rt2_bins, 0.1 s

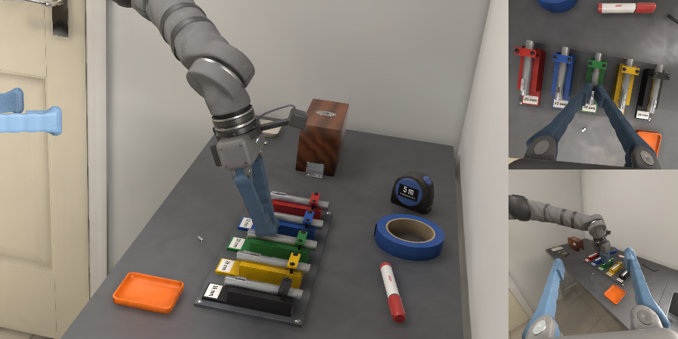R 441 -170 264, 68 73 -7, 73 -67 15, 124. L 726 20 53, 36 0 -93, 0 -100 0, 4. Camera 886 -983 620, -17 89 -42, 97 22 8

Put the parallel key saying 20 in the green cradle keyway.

0 128 128 128 128 128 128 0 128 128 128 128 128 128 236
